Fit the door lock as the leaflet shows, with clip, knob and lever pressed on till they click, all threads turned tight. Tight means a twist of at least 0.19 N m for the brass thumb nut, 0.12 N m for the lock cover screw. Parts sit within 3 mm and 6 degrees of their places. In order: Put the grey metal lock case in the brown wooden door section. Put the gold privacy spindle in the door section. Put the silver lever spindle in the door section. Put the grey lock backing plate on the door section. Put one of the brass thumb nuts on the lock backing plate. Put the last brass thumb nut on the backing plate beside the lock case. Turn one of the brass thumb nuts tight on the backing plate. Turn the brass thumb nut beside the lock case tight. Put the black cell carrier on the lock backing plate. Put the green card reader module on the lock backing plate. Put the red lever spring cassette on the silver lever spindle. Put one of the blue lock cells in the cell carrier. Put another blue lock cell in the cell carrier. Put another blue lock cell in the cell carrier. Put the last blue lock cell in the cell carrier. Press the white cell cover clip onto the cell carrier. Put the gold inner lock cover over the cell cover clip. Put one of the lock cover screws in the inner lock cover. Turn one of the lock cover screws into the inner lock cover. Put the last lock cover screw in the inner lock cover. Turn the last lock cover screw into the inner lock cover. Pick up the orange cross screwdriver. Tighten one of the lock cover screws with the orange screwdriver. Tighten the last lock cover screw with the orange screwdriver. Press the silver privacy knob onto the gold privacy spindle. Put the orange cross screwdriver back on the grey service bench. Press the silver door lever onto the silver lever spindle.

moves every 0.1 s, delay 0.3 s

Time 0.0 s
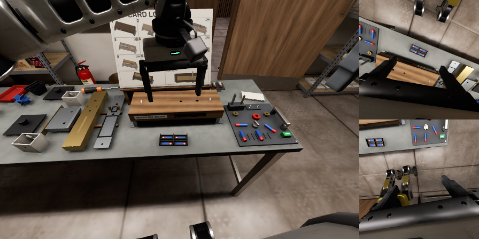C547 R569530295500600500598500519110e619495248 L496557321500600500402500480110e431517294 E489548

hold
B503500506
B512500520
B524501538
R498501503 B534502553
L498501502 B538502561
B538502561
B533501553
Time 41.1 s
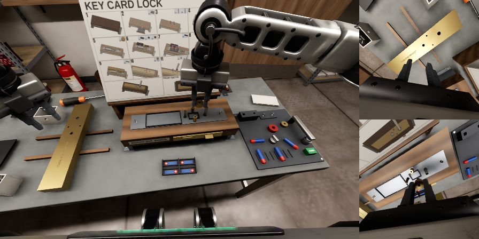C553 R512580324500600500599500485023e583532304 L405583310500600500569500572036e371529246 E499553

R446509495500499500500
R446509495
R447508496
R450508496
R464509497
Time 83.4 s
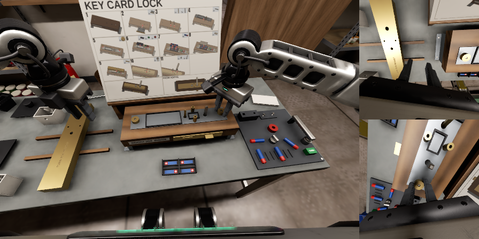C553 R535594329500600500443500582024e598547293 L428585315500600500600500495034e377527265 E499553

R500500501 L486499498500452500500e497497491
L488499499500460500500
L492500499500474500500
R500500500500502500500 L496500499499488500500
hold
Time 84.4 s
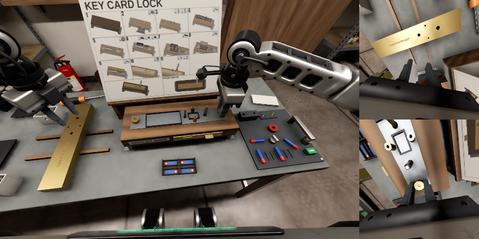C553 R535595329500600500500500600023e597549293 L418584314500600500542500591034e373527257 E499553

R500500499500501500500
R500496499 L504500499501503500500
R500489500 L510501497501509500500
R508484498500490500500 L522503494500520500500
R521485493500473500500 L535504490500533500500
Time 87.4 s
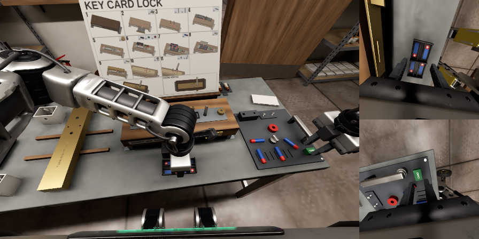C553 R609609301500600500512500401026e630528238 L499612289500600499507499400060e431541305 E499553

L500511501e502505499
L499508500
hold
hold
L500499499500500500460
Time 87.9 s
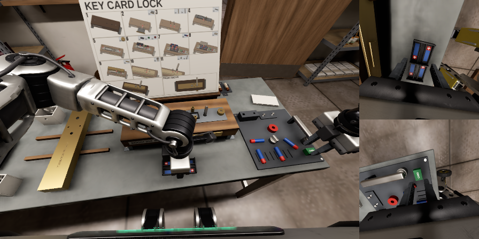C553 R609610301500600500512500401026e630528238 L499617290500600499507499400060e431543305 E499553

L500499500500500501460
L501500500501500500460
L501500500501500500490
L500500500500500500490
L500500500500500500490
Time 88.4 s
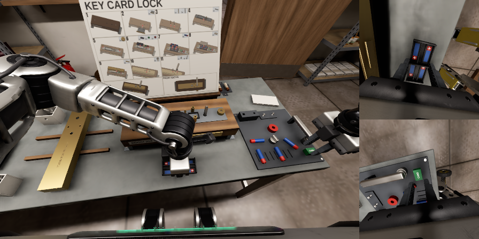C553 R609610301500600500512500401026e630528238 L499617290500600499507499400049e431543305 E499553

hold
hold
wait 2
R508502500 L500492500
R516504501 L500482500
R521507500500501500500 L500467501
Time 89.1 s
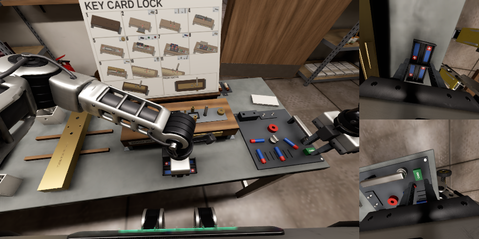C553 R609610301500600500512500401026e630528238 L499617289500600500507500400049e431543305 E499553

R520509500 L499455503
R513511500 L495451511
R505512500 L491455521499499501500
R500508501 L487462533499498500500
L484469541500498500500
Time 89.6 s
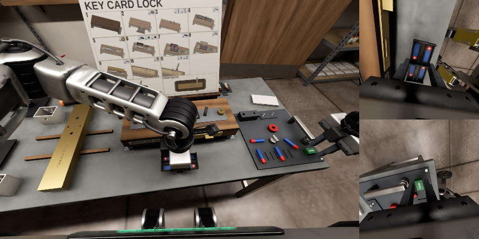C553 R615612302500600500511500401026e630528237 L499607290500600500507500400049e430536305 E499553

L482474545501498500500
R500500500500500500474 L482479545501497500500
L484496542
L486514535500498501500
L491522521
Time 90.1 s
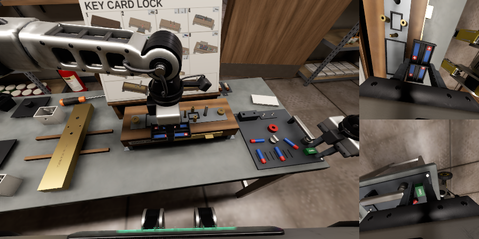C553 R617616302500600500512500401026e630528238 L492585308500600500509500400049e420525303 E499553

L497519508
L500511502
hold
L500501500
hold
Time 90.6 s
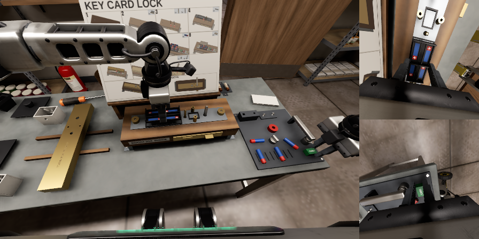C553 R617616302500600500512500401019e630528238 L486589322499600500513500401049e417528302 E499553

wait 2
L499502500
L499504500
L499505500
L500504500
L500504500
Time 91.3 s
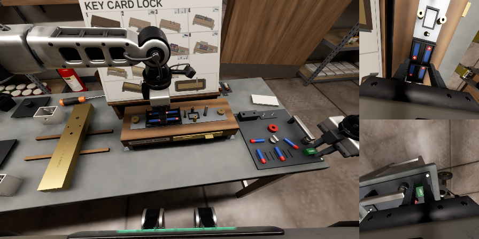C553 R617616302500600500512500401019e630528238 L486591322500600500513500401049e417529302 E499553

L500503500
L500502500
hold
hold
L500501500500500500510
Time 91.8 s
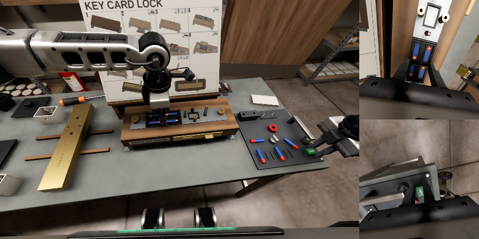C553 R617616302500600500512500401019e630528238 L486593322500600500512500401049e417530302 E499553

L500501500500500500508
hold
hold
R500496500 L500496500
R500488500 L500489500
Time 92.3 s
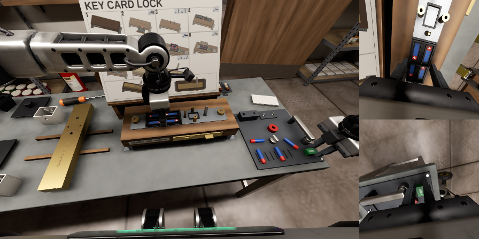C553 R617616302500600500512500401019e630528238 L486593322500600500512500401057e417530302 E499553

R496476501 L491485499500495500500
R489465502 L474486497500486500500
R477465505e499496496 L459490495500478500500e464491482
R461475509e500507512 L452495493500474500500
R451484512 L450500493500472500523
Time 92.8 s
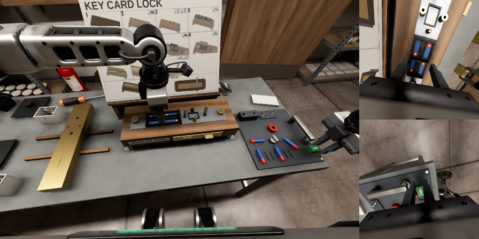C553 R616609302500600500511500401019e629527237 L483589322500600500518500402057e415528302 E499553

R448485514 L448504494500472500500
R448485513e497514533 L448506493500472500500
R448486512e493512537 L449508493499473501500
R448486513 L450511494499473501500
R448486512 L450513494499473500500
